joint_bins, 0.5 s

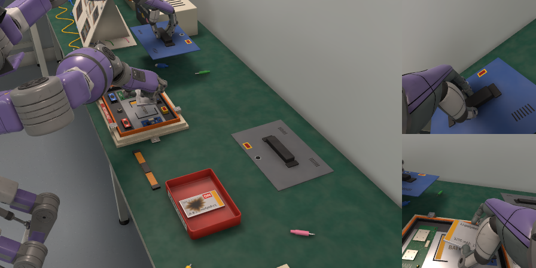R joints 147 24 -106 112 -116 50 -76, 527 94 70, -5 43 -90, 99 13 1, 32, tips 16 15 108, 16 79 109, 6 45 62, -10 43 56. L joints 147 71 -95 99 71 -77 48, 580 394 118, 0 0 -100, -94 -34 0, 21, tips 15 -27 124, 21 -63 126, 4 -63 125, -13 -63 121. Torso joints 257. Base. Camera 647 -1016 768, 3 80 -61, 100 -5 -2

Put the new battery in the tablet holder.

110 125 124 119 130 97 85 44 128 128 128 128 128 128 128 128 128 128 128 128 128 128 128 128 128 128 128 16 128 128 128 128 128 128 128 128 128 128 128 128 128 128 128 128
